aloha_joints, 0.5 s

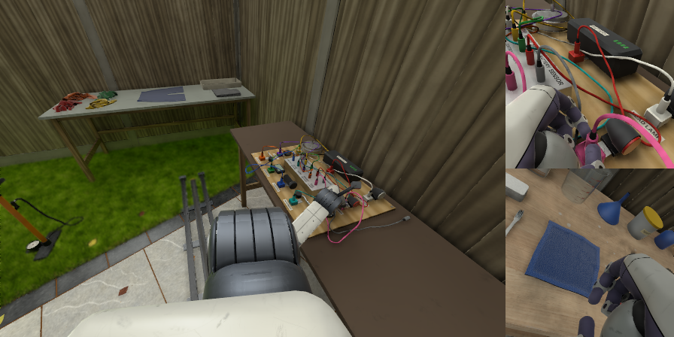R joints -46 70 68 124 79 -79 16, 391 -472 1064, 0 0 -100, 100 0 0, 6, tips 18 32 106, 18 62 108, 7 44 74, -10 40 66, -22 39 59. L joints 0 17 37 98 0 -54 72, 487 621 843, 69 2 -72, -2 -100 -4, 1, tips 20 -35 107, 18 -58 108, 6 -45 63, -10 -43 56, -22 -41 51. Torso joints 703. Base. Head 85 36. Camera 56 86 1431, 7 81 -59, 100 -9 0
[0.004, 0.303, 0.650, 1.719, 0.002, -0.943, 1.255, 0.01, 0.020, -0.035, 0.107, 0.018, -0.058, 0.108, 0.006, -0.045, 0.063, -0.010, -0.043, 0.056, -0.022, -0.041, 0.051, -0.800, 1.216, 1.180, 2.169, 1.377, -1.376, 0.271, 0.07, 0.018, 0.032, 0.106, 0.018, 0.062, 0.108, 0.007, 0.044, 0.074, -0.010, 0.040, 0.066, -0.022, 0.039, 0.059, 0.703, 0.000, 0.000, 0.000, 1.482, 0.630]

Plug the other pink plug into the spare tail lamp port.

[0.069, 0.226, 0.658, 1.700, -0.177, -0.965, 1.340, 0.00, 0.022, -0.063, 0.085, 0.025, -0.031, 0.086, 0.006, -0.045, 0.063, -0.010, -0.043, 0.056, -0.022, -0.042, 0.051, -0.800, 1.224, 1.179, 2.171, 1.376, -1.378, 0.279, 0.07, 0.018, 0.031, 0.106, 0.018, 0.062, 0.107, 0.007, 0.044, 0.074, -0.010, 0.040, 0.066, -0.022, 0.039, 0.059, 0.703, 0.000, 0.000, 0.000, 1.481, 0.630]
